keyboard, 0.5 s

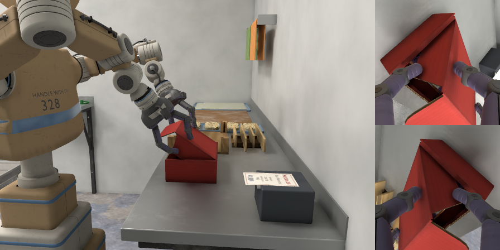R -17 228 846, 56 79 25, -72 62 -32, 40, tips 0 -28 146, 0 28 147. L 1 227 1022, 50 79 -36, 64 -62 -46, 40, tips 0 28 147, 0 -28 147. Base. Camera 343, 0 21 98, 100 0 0

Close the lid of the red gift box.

R> a2 f6 x4 index 0 0 -1 L> a3 f7 s1 x15 thumb 0 -1 -1
